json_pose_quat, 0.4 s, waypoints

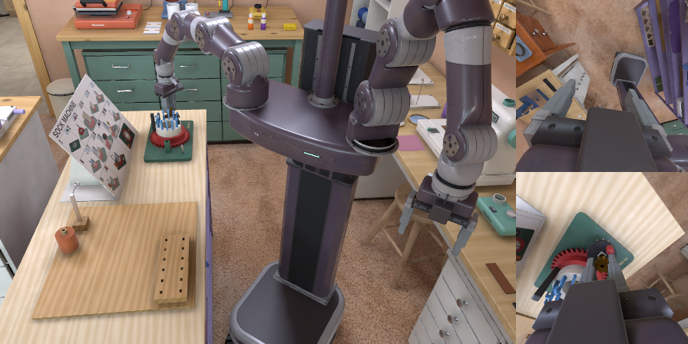R -130 -686 916, 0 -1 -100, -100 4 0, 25. L 271 387 1155, 0 0 -100, 0 -100 0, 94. Base. Camera 924 372 1738, -68 -40 -62, -53 85 3
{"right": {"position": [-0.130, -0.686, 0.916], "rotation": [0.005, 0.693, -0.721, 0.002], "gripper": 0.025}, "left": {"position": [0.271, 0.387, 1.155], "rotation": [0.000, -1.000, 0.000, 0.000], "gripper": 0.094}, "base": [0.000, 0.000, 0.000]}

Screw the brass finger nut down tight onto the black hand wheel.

{"right": {"position": [-0.130, -0.684, 0.917], "rotation": [-0.003, 0.314, -0.950, 0.004], "gripper": 0.000}, "left": {"position": [0.271, 0.387, 1.154], "rotation": [-0.001, -1.000, 0.000, 0.000]}}
